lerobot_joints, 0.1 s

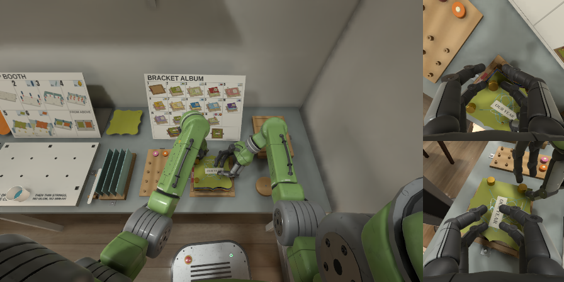R joints 7 -26 82 30 87 -127 26, 421 -75 78, -17 69 -71, 97 25 1, 20, tips 19 -18 147, 18 18 147, -18 18 147, -18 -19 147. L joints -26 -4 41 73 42 -133 -162, 486 33 71, 12 8 -99, 57 -82 0, 28, tips 18 22 147, 18 -22 146, -18 -21 146, -18 22 147. Torso joints 746. Base. Head -5 57. Camera 101 -6 779, 54 -5 -84, -9 -100 0
{"right_j1.pos": 7.3, "right_j2.pos": -26.2, "right_j3.pos": 82.0, "right_j4.pos": 29.6, "right_j5.pos": 87.2, "right_j6.pos": -126.8, "right_j7.pos": 25.6, "right_grip.pos": 16, "right_thumb_x.pos": 18.5, "right_thumb_y.pos": -17.7, "right_thumb_z.pos": 146.7, "right_index_x.pos": 18.4, "right_index_y.pos": 17.9, "right_index_z.pos": 146.6, "right_middle_x.pos": -18.4, "right_middle_y.pos": 17.9, "right_middle_z.pos": 146.8, "right_ring_x.pos": -18.4, "right_ring_y.pos": -18.6, "right_ring_z.pos": 146.6, "left_j1.pos": -26.1, "left_j2.pos": -3.7, "left_j3.pos": 40.8, "left_j4.pos": 72.6, "left_j5.pos": 41.9, "left_j6.pos": -133.5, "left_j7.pos": -161.8, "left_grip.pos": 22, "left_thumb_x.pos": 18.4, "left_thumb_y.pos": 22.2, "left_thumb_z.pos": 146.9, "left_index_x.pos": 18.4, "left_index_y.pos": -22.1, "left_index_z.pos": 146.5, "left_middle_x.pos": -18.4, "left_middle_y.pos": -20.9, "left_middle_z.pos": 145.8, "left_ring_x.pos": -18.4, "left_ring_y.pos": 21.8, "left_ring_z.pos": 146.6, "t1.pos": 745.7, "forward.pos": 0.0, "left.pos": 0.0, "turn_left.pos": 0.0, "pan.pos": -5.1, "tilt.pos": 56.9}

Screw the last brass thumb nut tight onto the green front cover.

{"right_j1.pos": 7.3, "right_j2.pos": -26.0, "right_j3.pos": 81.3, "right_j4.pos": 29.4, "right_j5.pos": 86.8, "right_j6.pos": -126.6, "right_j7.pos": 25.1, "right_grip.pos": 16, "right_thumb_x.pos": 18.5, "right_thumb_y.pos": -17.7, "right_thumb_z.pos": 146.6, "right_index_x.pos": 18.4, "right_index_y.pos": 18.4, "right_index_z.pos": 146.3, "right_middle_x.pos": -18.4, "right_middle_y.pos": 20.4, "right_middle_z.pos": 148.5, "right_ring_x.pos": -18.4, "right_ring_y.pos": -23.8, "right_ring_z.pos": 148.6, "left_j1.pos": -26.6, "left_j2.pos": -4.5, "left_j3.pos": 44.7, "left_j4.pos": 68.2, "left_j5.pos": 42.5, "left_j6.pos": -135.8, "left_j7.pos": -141.5, "left_grip.pos": 22, "left_thumb_x.pos": 18.4, "left_thumb_y.pos": 22.3, "left_thumb_z.pos": 146.9, "left_index_x.pos": 18.4, "left_index_y.pos": -22.6, "left_index_z.pos": 146.4, "left_middle_x.pos": -18.4, "left_middle_y.pos": -21.9, "left_middle_z.pos": 146.2, "left_ring_x.pos": -18.4, "left_ring_y.pos": 21.9, "left_ring_z.pos": 147.1, "t1.pos": 745.2, "forward.pos": -0.1, "left.pos": -0.1, "turn_left.pos": 0.0, "pan.pos": -5.0, "tilt.pos": 56.9}
